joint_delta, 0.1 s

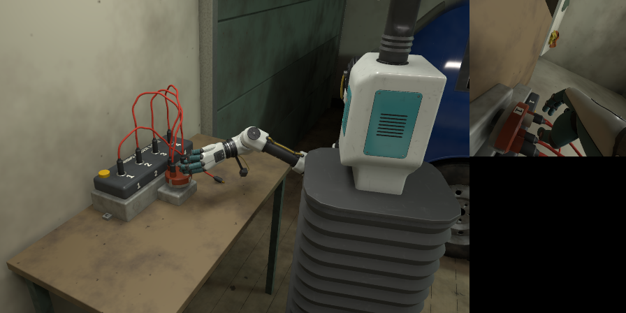R joints 0 4 114 54 -47 -123, 540 -139 966, 97 -2 -25, 4 100 7, 31, tips 15 24 124, 24 70 126, 7 70 126, -10 40 66, -21 39 59. Torso joints 409. Base. Camera 182 881 1567, 16 -87 -47, -98 -20 3

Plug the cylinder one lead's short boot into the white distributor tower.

R502562523489424612499t500501500i500499500m500499500r500500499l499500500 B500500500
